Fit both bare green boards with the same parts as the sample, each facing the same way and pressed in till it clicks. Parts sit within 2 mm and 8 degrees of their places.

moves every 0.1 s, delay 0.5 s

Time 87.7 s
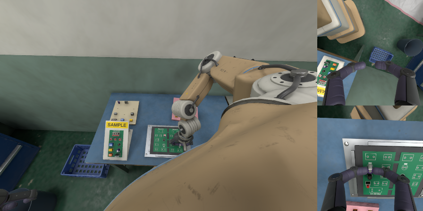C553 R530660302499600500400499505008t500488628i500512629e555566345 L397616242500600500408500462019t500518630i500483630e377522200 E460553

hold
R501499499t500512492i500481488
Rt500504498i500493497
R501498499t500499500i500501500
R501497499t500497500i500503500
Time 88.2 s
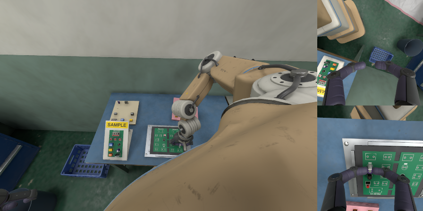C553 R530660302499600500400499505008t500488629i500512629e555566345 L397616242500600499408500462019t500518630i500483630e377522200 E460553

R501490499t500495500i500504500
R501483500
R502481503500497499500i500502500
R506483508500492499500i500502500
R513490519500481498500
R521496531501469497500t500499501
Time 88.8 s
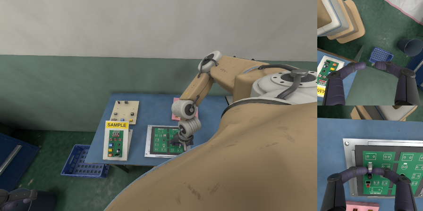C553 R530658302499600500400499505013t500485629i500514630e554565345 L397616242500600500408500462019t500518630i500483630e376522199 E460553

R527499541501460496500i500501501e546478498
R532500547502453495500e548477495
R533500549503450496500e552484487
R533499549504450496500
R531498545504454497500
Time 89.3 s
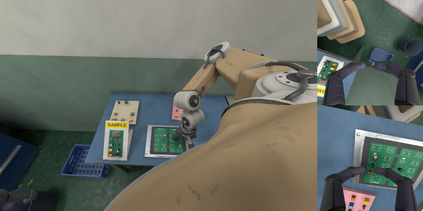C553 R536652310502600501403502478019t500482629i500517630e564557347 L397616242500600500408500462019t500518630i500483630e377522199 E460553

R528499542504457498500
R520501529504469499500
R513503517503480499500
R506502508502490500500
hold
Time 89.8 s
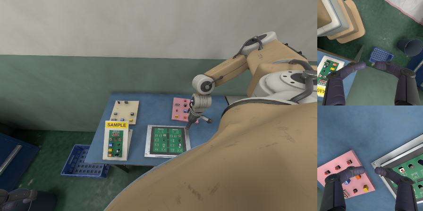C553 R552652336505600509454510412020t500481630i500518631e590547340 L397615242500600500408500462019t500518630i500483630e376522199 E460553

hold
hold
hold
hold
R498498498
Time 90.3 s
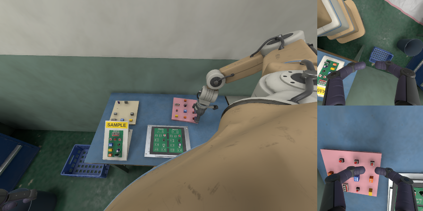C553 R558653346502599514486514402020t500481630i500518631e597545335 L397616242500600499408500462019t500518630i500483630e376522199 E460553

hold
hold
hold
Rt500502499i500497499
Rt500505498i500494497
Rt500502499i500497499
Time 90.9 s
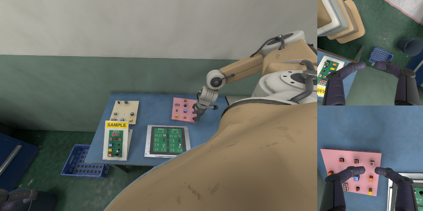C553 R558653346502599514486514402020t500481630i500518631e597546336 L397616242500600499408500462019t500518630i500483630e376522199 E460553

Rt500500501i500501501
hold
Ri500502501
hold
R500503498
R500510498500501499500
R501514498
R500515498
R501512498
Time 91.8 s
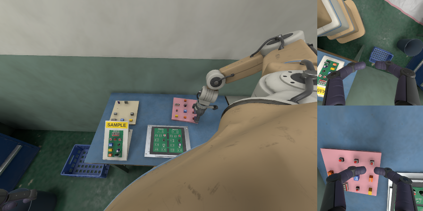C553 R558653346502599514486514402016t500483630i500516631e597546336 L397616242500600499408500462019t500518630i500483630e376522199 E460553

R500507498
R500503498
hold
hold
hold
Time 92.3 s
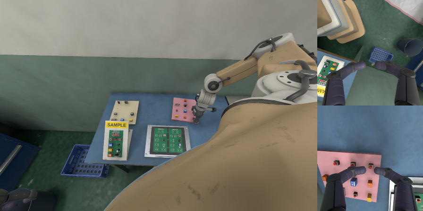C553 R558660345503599514485514402017t500483630i500516631e593549338 L397616242500600499408500462019t500518630i500483630e376522199 E460553

R500499500494500501500t500506500i500495500
R500500500489500502500
R500499500492500502500i500495500
Rt500499500i500498500
Rt500505496i500490494
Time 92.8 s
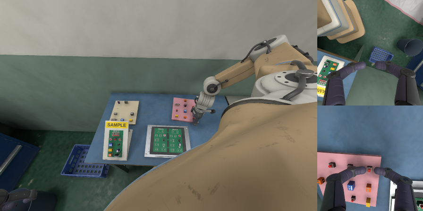C553 R558662345503599514485514402017t500483630i500516631e592549338 L397616242500600499408500462019t500518630i500483630e376522199 E460553

R500499498t500511492i500481487
Rt500517488i500476481
Rt500515489i500476482
Rt500516490i500475482
hold
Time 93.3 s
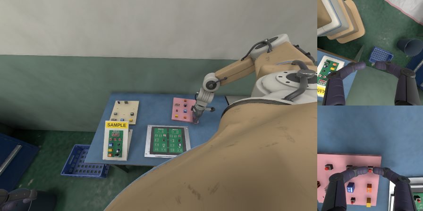C553 R558662345501600503485503401008t500487630i500512631e592549338 L397616242500600499408500462019t500518630i500483630e376522199 E460553

R500497499i500475481
R500488499t500516489
R499479498
R497476496
R491479492500499499500
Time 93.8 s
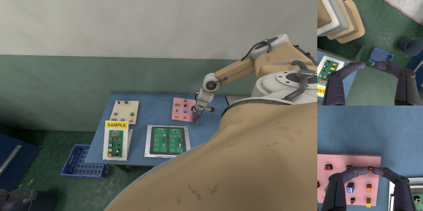C553 R558662345501600503485503401006t500488629i500511631e592549338 L397616242500600499408500462019t500518630i500483630e376522199 E460553

R477487482499498499500
R463495471498497500500
R452498462498495500500
R445498457499495500500e437515525
R445499457499495500500e428517520
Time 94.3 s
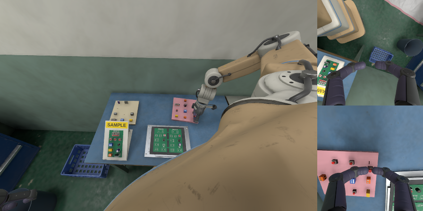C553 R556653344501600504485504401006t500489629i500512631e595546337 L397615242500600499408500462019t500518630i500483630e376522199 E460553

R450500461498496500500e430515512
R464506470498497500500
R478513481499498500500
R490515490
R498511497
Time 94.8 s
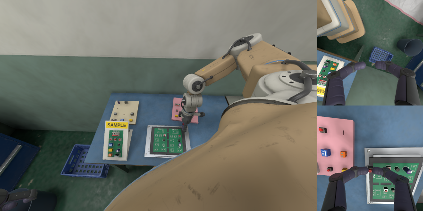C553 R531652324501600501493501400006t500489629i500512631e569553347 L397616242500600499408500462019t500518630i500483630e376522199 E460553

R502506500
hold
Rt500515490i500474480
hold
hold
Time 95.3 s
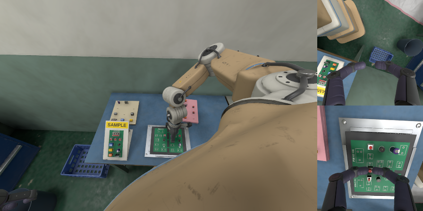C553 R520658315501600500497500400006t500489629i500512631e553560347 L397616242500600500408500462019t500518630i500483630e377522199 E460553

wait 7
R500500500500499500500
R500502500
R500503499500499500500
R500503499
R501502499
R501502499
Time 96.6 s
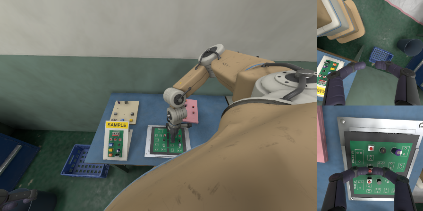C553 R520659316501600500497500400006t500489629i500511631e553560347 L397616242500600500408500462019t500518630i500483630e377522199 E460553

Ri500474478
hold
hold
hold
hold
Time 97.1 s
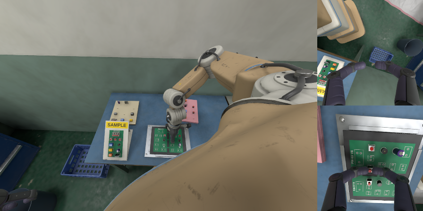C553 R520661316501600499498499400006t500489629i500511631e553562346 L397616242500600500408500462019t500518630i500483630e377522199 E460553

R501502499
R501505499
R501506499
R501507499
Rt500516490i500475482
hold
R501502500
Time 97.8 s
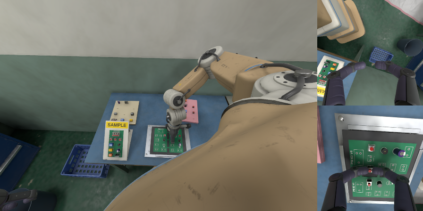C553 R520662316501600500498500400006t500488629i500512630e553562346 L397616242500600500408500462019t500518630i500483630e377522199 E460553

R502499499
R502499499
R502499499
hold
hold
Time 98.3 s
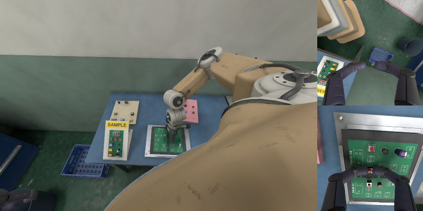C553 R520662316501600500498500400007t500488628i500512629e553562347 L397616242500600500408500462019t500518630i500483630e377522200 E460553

R501499499t500510494i500483490
Rt500502499i500497499
Rt500498500i500501500
Rt500496500i500504500
Rt500494500i500505500
Rt500494501i500505500
Rt500497501i500503500
hold
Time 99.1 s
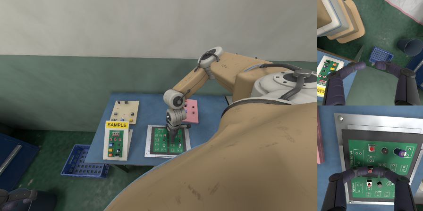C553 R520662316501600500498500400008t500488629i500512631e553562346 L397616242500600500408500462019t500518630i500483630e377522199 E460553

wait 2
R501494500
R501485500
R501477501
R501476504
R504481511501501500500
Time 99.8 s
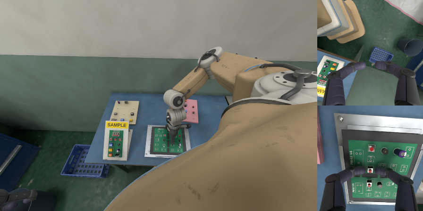C553 R520662316501600499498499400019t500482630i500518631e553562346 L397616242500600500408500462019t500518630i500483630e377522199 E460553

R508489523500503500500
R512496535500504500500
R515499544500505500500
R516499548500505501500e526486498
R516499547501505501500
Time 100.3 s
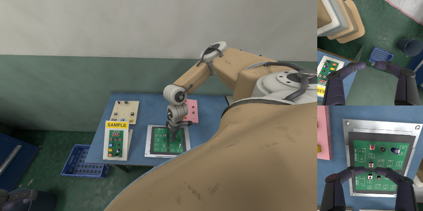C553 R520653317500600500498500400019t500482630i500518631e556556348 L397616242500600500408500462019t500518630i500483630e377522199 E460553

R513500540501504500500
R509502527501503500500
R505503515
R503502505
hold
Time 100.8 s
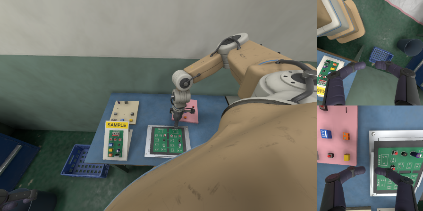C553 R527652338500600499490499401019t500482630i500518631e571549347 L397616242500600500408500462019t500518630i500483630e376522199 E460553

hold
hold
hold
hold
hold
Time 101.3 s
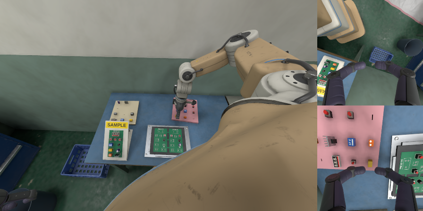C553 R530653349500600500486500401019t500482630i500518631e573549347 L397616242500600499408500462019t500518630i500483630e376522199 E460553

hold
R499505499
R498511499499500500500
R499513499
R501512499
R500508499
R500504499
R500501499
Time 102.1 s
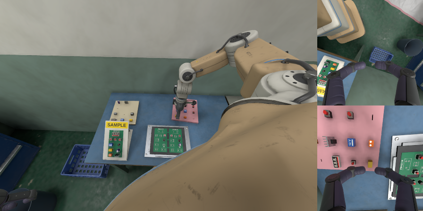C553 R530655349500600500486500401019t500482630i500518631e571550347 L397616242500600500408500462019t500518630i500483630e376522199 E460553

hold
hold
hold
Rt500507500i500495500
hold
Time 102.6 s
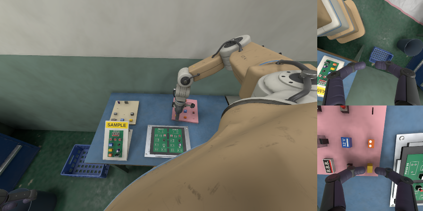C553 R530660349500600499486499401019t500482630i500518631e570553347 L397616242500600499408500462019t500518630i500483630e376522199 E460553

Ri500495500
Rt500503500i500495500
Rt500501498i500495497
Rt500508493i500485490
Rt500514489i500477483
Rt500515489i500477483
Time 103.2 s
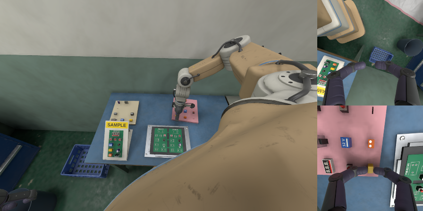C553 R530660349500600500486500401010t500488630i500514631e570553347 L397616242500600499408500462019t500518630i500483630e376522199 E460553

Rt500516490i500476484
hold
Rt500516489
Ri500475483
hold
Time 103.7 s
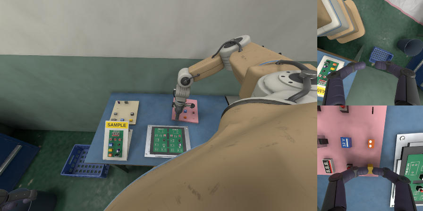C553 R530660349500600500486500401007t500488629i500512629e570553347 L397616242500600499408500462019t500518630i500483630e376522199 E460553

R500493499
R500483499
R500477497
R499477492
R496483479500499499500
R492491462500498499500
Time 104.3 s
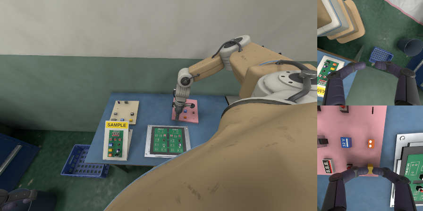C553 R530660349500600500486499401006t500489630i500512630e570552347 L397616242500600499408500462019t500518630i500483630e376522199 E460553

R488497446500496500500
R486499433500496500500e465512504
R485499429500496500500
R486498433499496500500
R489503445499496500500
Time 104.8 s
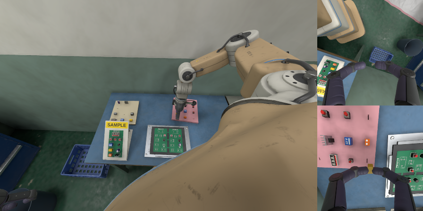C553 R529651343500600500487500401006t500489630i500512630e571549347 L397616242500600499408500462019t500518630i500483630e376522199 E460553

R493511463
R496514479499499500500
R499513492
R501509498500500500500
R501504500
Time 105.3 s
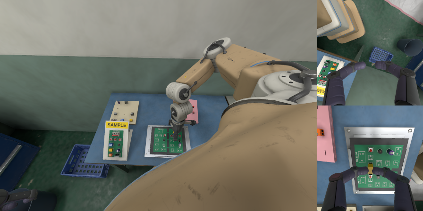C553 R522651309500600500495500400006t500489630i500512630e548559347 L397616242500600499408500462019t500518630i500483630e377522199 E460553

hold
hold
hold
hold
hold
